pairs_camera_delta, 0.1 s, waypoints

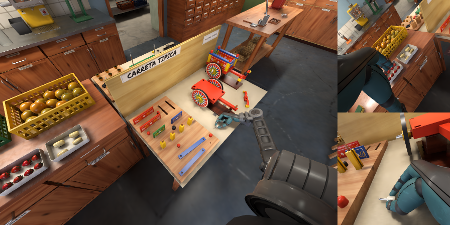R 328 85 842, -65 70 28, -53 -69 49, 3, tips 16 32 124, 16 56 125, 6 44 65, -10 41 58. L -463 309 101, 0 58 82, 33 77 -55, 96, tips 15 12 123, 21 -106 124, 4 -106 125, -13 -107 122. Base. Head -48 55. Camera 1603, 0 -58 -81

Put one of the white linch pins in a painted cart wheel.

R: position x=+0 y=-3 z=-4 rotation rx=+0.1 ry=+0.0 rz=-0.3 grip=-3 thumb thumb_x=+1 thumb_y=+6 thumb_z=-2 index index_x=+1 index_y=-5 index_z=-2 middle middle_x=+0 middle_y=+0 middle_z=+1 ring ring_x=+0 ring_y=+1 ring_z=+0 | L: position x=+0 y=+1 z=+0 rotation rx=-0.2 ry=+0.0 rz=-0.3 | base forward=+0 left=+0 turn_left=+0.0 | head pan=+0.6 tilt=+0.1
